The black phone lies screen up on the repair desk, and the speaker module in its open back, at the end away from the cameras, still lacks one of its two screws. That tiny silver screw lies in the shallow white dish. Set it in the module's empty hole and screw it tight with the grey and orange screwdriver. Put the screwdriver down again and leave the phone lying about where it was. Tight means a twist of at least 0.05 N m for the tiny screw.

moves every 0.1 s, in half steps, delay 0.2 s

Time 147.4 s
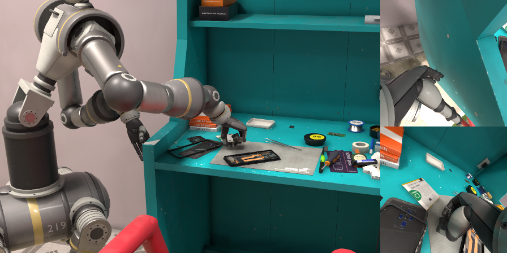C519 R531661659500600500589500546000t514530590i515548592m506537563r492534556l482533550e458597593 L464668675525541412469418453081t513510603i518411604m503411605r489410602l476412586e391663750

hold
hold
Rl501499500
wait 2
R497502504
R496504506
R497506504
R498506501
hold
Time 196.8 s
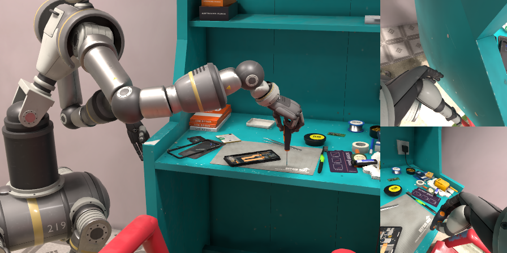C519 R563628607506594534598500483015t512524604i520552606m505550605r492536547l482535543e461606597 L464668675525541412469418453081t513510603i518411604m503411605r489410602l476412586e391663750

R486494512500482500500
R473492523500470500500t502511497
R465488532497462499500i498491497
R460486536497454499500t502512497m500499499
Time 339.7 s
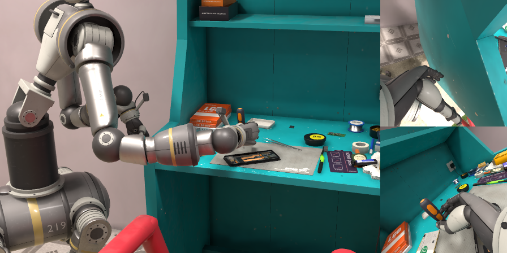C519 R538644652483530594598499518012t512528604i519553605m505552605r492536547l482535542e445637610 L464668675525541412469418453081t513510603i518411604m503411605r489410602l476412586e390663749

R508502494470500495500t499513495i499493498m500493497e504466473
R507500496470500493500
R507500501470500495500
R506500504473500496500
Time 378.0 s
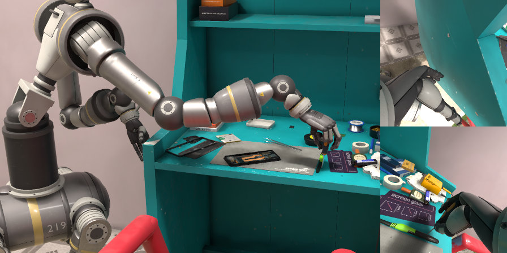C519 R591645614516599501586487450022t513522604i520556605m505557605r492533556l482533550e487621625 L463668675525541412469418453081t513510603i518411604m503411605r489410602l476412586e390663749

R499504498
Ri499501500
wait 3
R500502500501500502500
R502498499i501500499
R501494497503500501500
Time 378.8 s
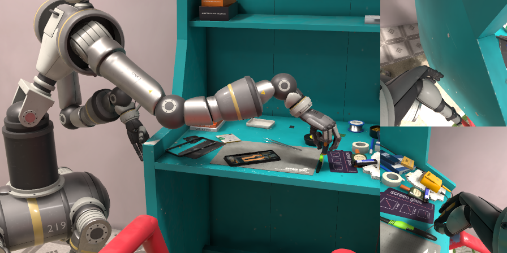C519 R591645614514599500586488450022t513522604i519557605m505557605r492533556l482533550e487621625 L463668675525541412469418453081t513510603i518411604m503411605r489410602l476412586e390663749

R501490497505500502500i501500500
R503486496509498504500
R503486496513498507500
R504490494515500508500
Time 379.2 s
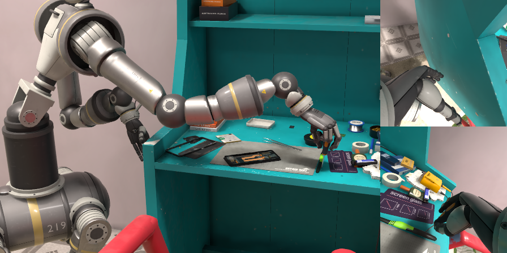C519 R591644613513599502586490450022t513522604i520557605m505557605r492533556l482533550e488620625 L464668675525541412469418453081t513510603i518411604m503411605r489410602l476412586e390663749

R502492495519500506500
R502494495520500503500
R502496495519500502500
R500498496518500500500
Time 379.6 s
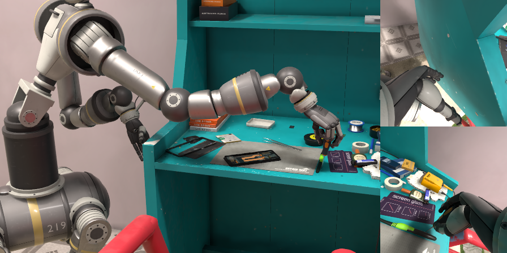C519 R591641613507598516587502450023t513522604i520557605m505557605r492533556l482533550e491615626 L464668675525541412469418453081t513510603i518411604m503411605r489410602l476412586e390663749

R501500497518500500500
R501500497518500500500
R501500497513500500500
R499500498508500498500
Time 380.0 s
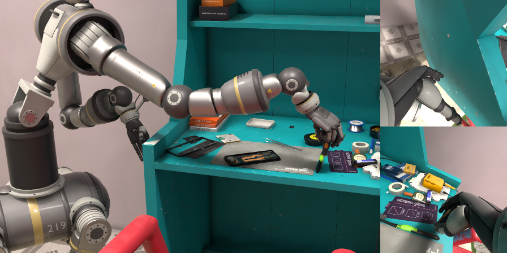C519 R591641612507596528586508450023t513522604i520557605m505557605r492533556l482533550e492614627 L464668675525541412469418453081t513510603i518411604m503411605r489410602l476412586e390663749

hold
hold
hold
hold
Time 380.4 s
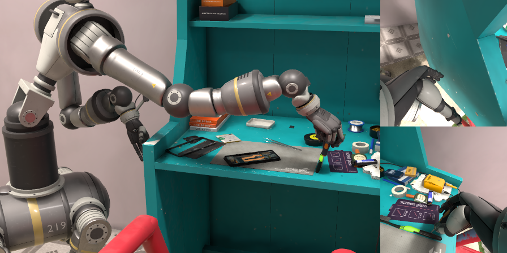C519 R591640612508593535587511451023t513522604i520557605m505557605r492533556l482533550e492613626 L464668675525541412469418453081t513510603i518411604m503411605r489410602l476412586e390663749

hold
R500500500496500502500
R500500500495500503500
R501500502491498505500
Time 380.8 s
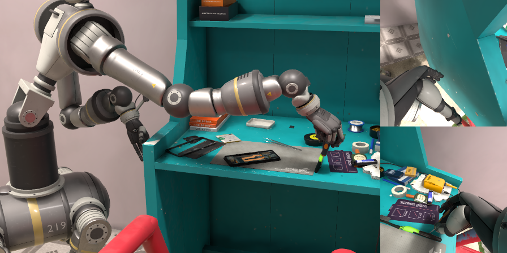C519 R591640612508593535587511451023t513522604i520557605m505557605r492533556l482533550e492613626 L464668675525541412469418453081t513510603i518411604m503411605r489410602l476412586e390663749

R499502503486498507500
R500502504484498508500
R500500504482498509500
R498500505482498509500
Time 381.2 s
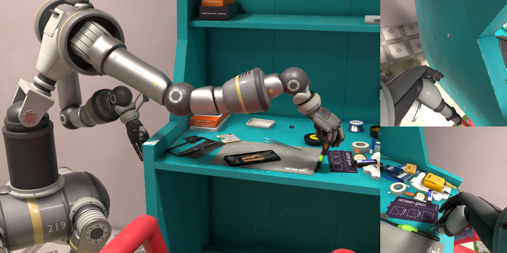C519 R591641612504596526587510451023t513522604i520557605m505557605r492533556l482533550e494612628 L464668675525541412469418453081t513510603i518411604m503411605r489410602l476412586e390663749

R498500505481498507500
R498498505483498506500
R498498505485498506500
R498498505487500505500
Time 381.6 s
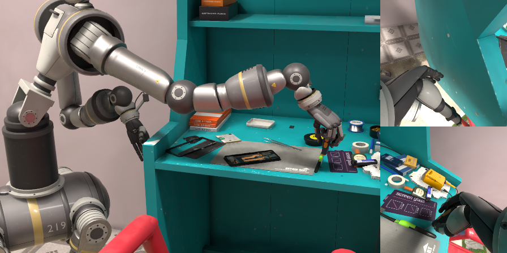C519 R591641613497599513587509451023t513522604i520557605m505557605r492533556l482533550e495611629 L464668675525541412469418453081t513510603i518411604m503411605r489410602l476412586e390663749

R499500503491500505500
hold
hold
Rt500501500i500498500m500498500
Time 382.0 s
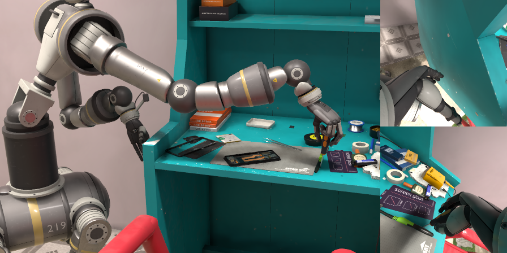C519 R590640613494600505587508451023t513522604i520557605m505557605r492533556l482533550e496611630 L464668675525541412469418453081t513510603i518411604m503411605r489410602l476412586e390663749

Rt500504500i500495500m500495500
hold
Rt500504500i500495500m500495500
Rt499499500i500495500m500500499
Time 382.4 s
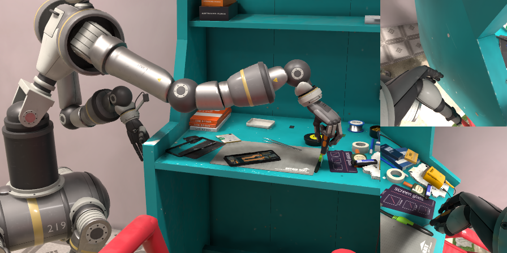C519 R590640613494600505587508451017t513524604i520553605m505554606r492533556l482533550e496611630 L464668675525541412469418453081t513510603i518411604m503411605r489410602l476412586e390663749

Ri500495500
Ri500494500
Rt500505499i499499499m500498500
Rt501510498i499498499m500496500r500501498l500500499
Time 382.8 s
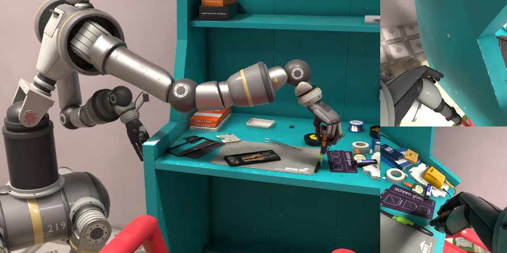C519 R590640613494600505587508451016t512523605i521550606m506554605r492533556l482533550e496611630 L464668675525541412469418453081t513510603i518411604m503411605r489410602l476412586e390663749

Rt502512497m500495499r500500497l501500498
Ri499496499
Ri499495498m499495498r500500497l501500498
Rt500509498i499494498m499494498l500500498
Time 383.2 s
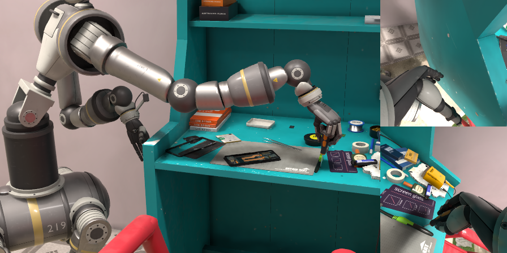C519 R590640613494600505587508451014t513526604i520550606m506553605r492533554l483533548e496611630 L464668675525541412469418453081t513510603i518411604m503411605r489410602l476412586e390663749

Rr500500498l500500498
Rr500500498l500500498
Rt501510497r500500498
Rt501511497r500500498l500501498
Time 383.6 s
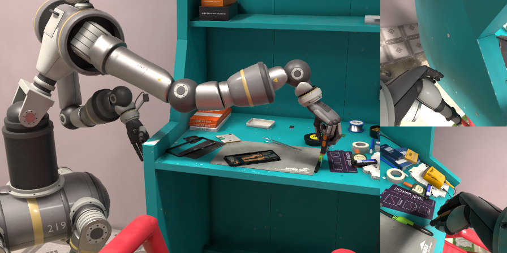C519 R590640613494600505587508451013t513525605i520549605m505553605r492533552l482533546e496611630 L464668675525541412469418453081t513510603i518411604m503411605r489410602l476412586e390663749

Rr500500498
R501498502r500501498l500501498
hold
R500500500t500511497l500501499
Rr500501499
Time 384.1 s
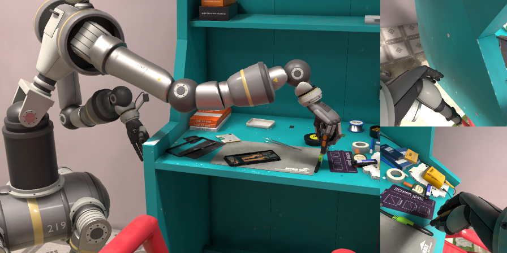C519 R590640614494600505587508451013t513525604i520549605m505553605r492534549l482534544e496611630 L464668675525541412469418453081t513510603i518411604m503411605r489410602l476412586e390663749

Rt500512496m500494497
Rt500506499i499497499m500497499
Rt501500500i500500501m500499500r500499501
Rt500499500i500501500m500501500
hold
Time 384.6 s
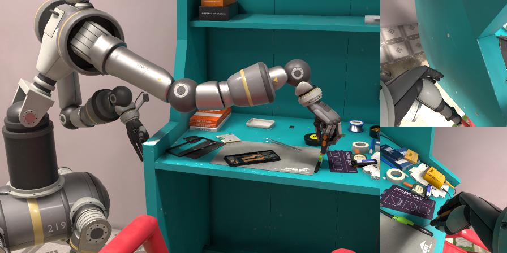C519 R590640613494600505587508451013t513525604i520549605m505553605r492535548l482535543e496611630 L464668675525541412469418453081t513510603i518411604m503411605r489410602l476412586e390663749

hold
hold
hold
Ri500496500m500496500r500500507l500498507
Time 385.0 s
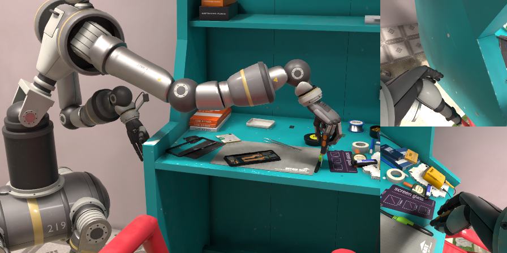C519 R590640613494600505587508451016t513523605i520551605m505554605r492534549l482535543e496611630 L464668675525541412469418453081t513510603i518411604m503411605r489410602l476412586e390663749

Ri500494500m500495500
Rm501500500
Rt500506499i499499499m500499499
Rt501512497i499498498m500498498r500500499l501500499
Rm500496498r500500497l501500498
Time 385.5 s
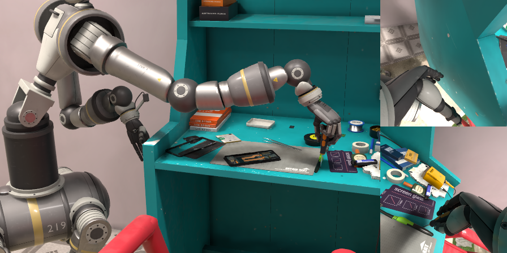C519 R590640613494600505587508451015t513522605i521547606m505552606r492534555l482533550e496611630 L464668675525541412469418453081t513510603i518411604m503411605r489410602l476412586e390663749

Ri499496498
Rl501500498
Ri498495499r500500498l500500498
Rr500500498
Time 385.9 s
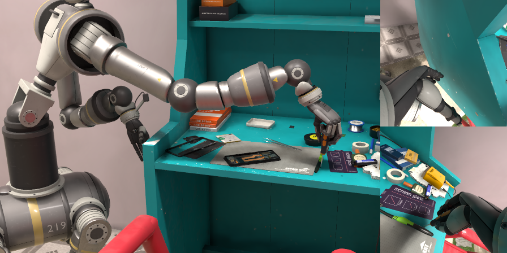C519 R590640613494600505587508451013t513525604i521549605m506553605r492534553l482533548e496611630 L464668675525541412469418453081t513510603i518411604m503411605r489410602l476412586e390663749

hold
R501500502497500499500i499495498r500500498l500500498
R501500506494500501500
R501500511490500503500
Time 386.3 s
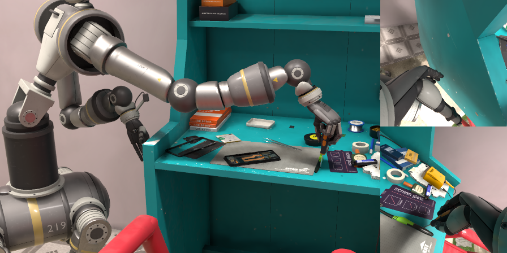C519 R590640613494600505587508451013t513525604i520549606m506553605r492534551l482533546e496611630 L464668675525541412469418453081t513510603i518411604m503411605r489410602l476412586e390663749

R504500516484500504500r499501498l500501499
R504500521478500505500
R505500522477500503500
R504502521479500504500
